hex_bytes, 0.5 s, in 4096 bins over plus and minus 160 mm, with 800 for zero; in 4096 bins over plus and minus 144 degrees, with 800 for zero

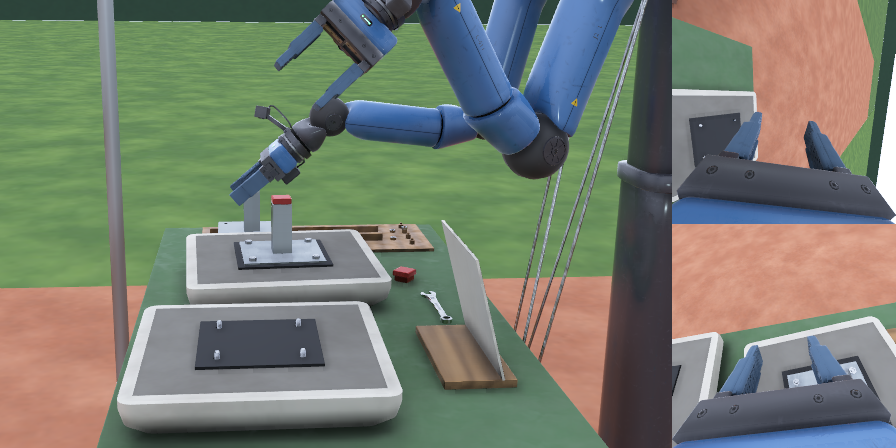R -179 375 1699, -76 64 -8, -10 0 99, 64. L -40 113 1174, -70 64 -33, -70 -71 10, 60. Base. Camera 587, 0 25 97, 100 -1 0

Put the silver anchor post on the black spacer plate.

8008008008008008005108007FD7FC8008008005C0721236802
